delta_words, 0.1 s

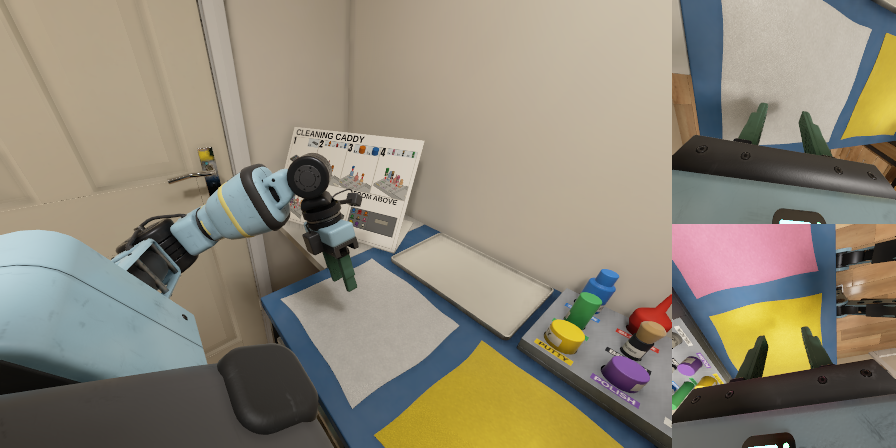R 245 287 16, 0 100 1, -82 1 -57, 48. L 13 342 380, 27 95 -18, 48 -30 -82, 45. Base. Head 55 30. Camera 410, 0 50 87, 100 0 0

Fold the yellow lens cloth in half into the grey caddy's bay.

R right 0 L right 27 down 4 near 22 tipnear 1 cw 9 tipright 3 B500500500 E500500
